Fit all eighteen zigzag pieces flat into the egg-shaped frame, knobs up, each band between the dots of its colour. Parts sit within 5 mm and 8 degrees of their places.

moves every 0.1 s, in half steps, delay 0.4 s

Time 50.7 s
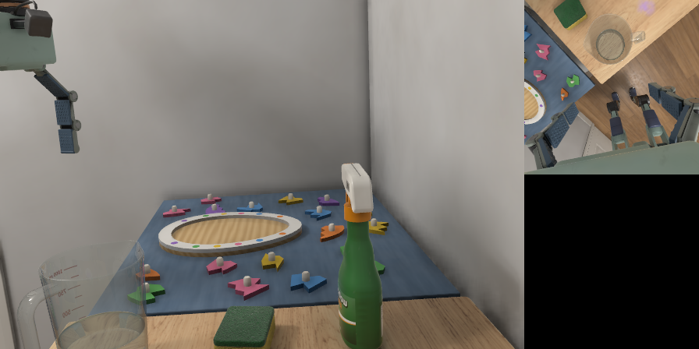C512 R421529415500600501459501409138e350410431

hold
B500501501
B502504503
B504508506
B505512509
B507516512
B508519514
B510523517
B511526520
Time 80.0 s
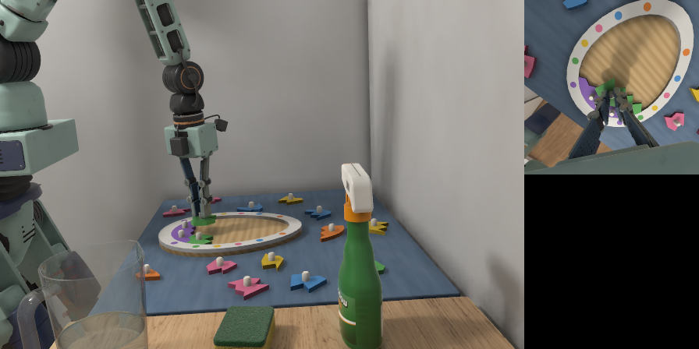C512 R460577526503600507585501447012e428427504

R502528500498498498500
R502530500
R500520500
R496512497
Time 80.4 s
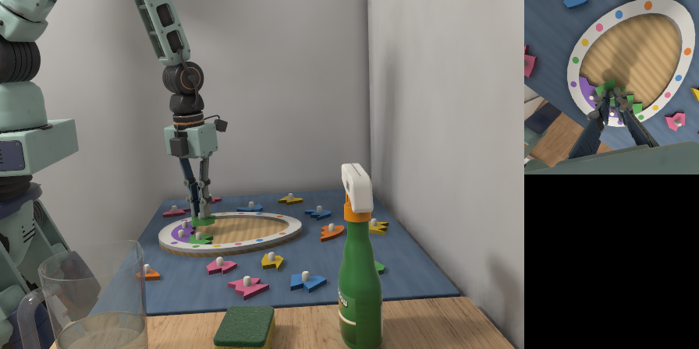C512 R460579526503600507585501447012e430428504

R495508495
hold
R498500500
hold
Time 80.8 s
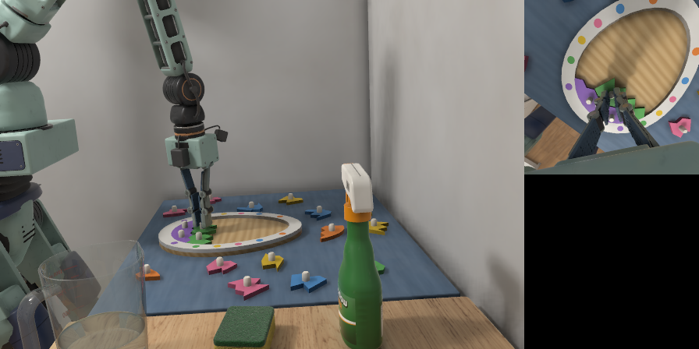C512 R460584526504600506585500448012e433431508

hold
R500500500500500500513
hold
hold
hold
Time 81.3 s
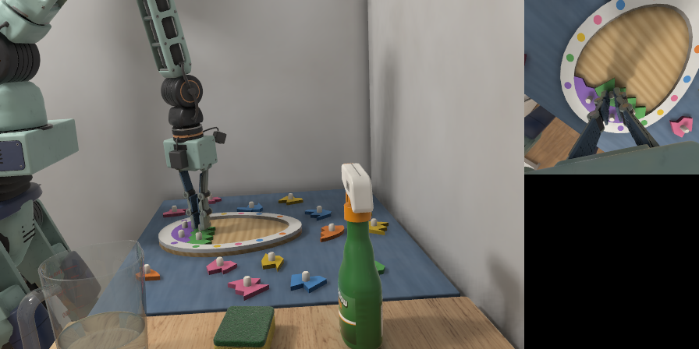C512 R459584526504600506585500448012e433431508

hold
hold
R500482500
R503464496500502500500
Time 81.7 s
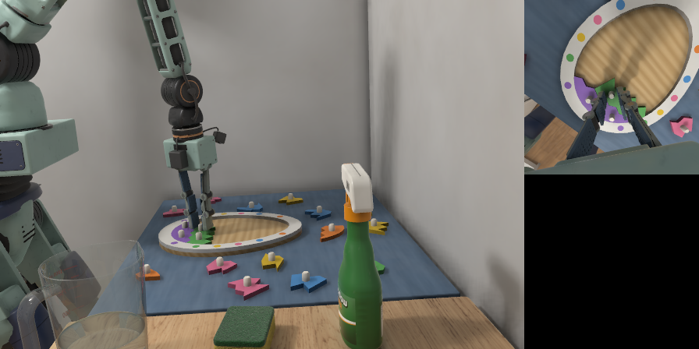C512 R459584526504600506585500448025e433431508

R523464481502506500500
R546478462504512501500
R574492440504518499500
R590498427505522497500
R599502422505524497500
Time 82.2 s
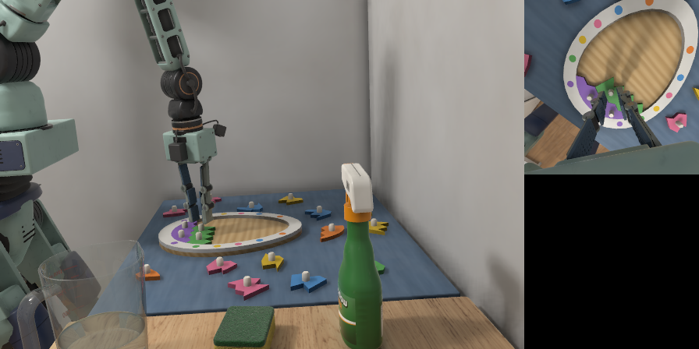C512 R461578524504600506584500446025e429427504

R601502418503524496500
R599500418503524494500e510548447
R601500420503526494500e511552451
R599500420503526494500e518554462
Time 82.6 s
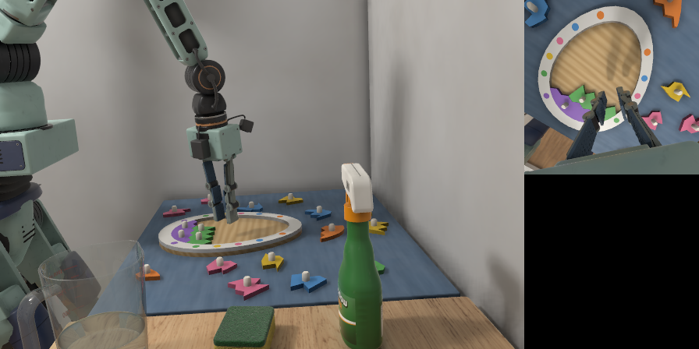C512 R480577510507599509575501433025e430434489

R599500422503524494500
R599500420501524492500
R601502418501524492500
R601500420501524494500
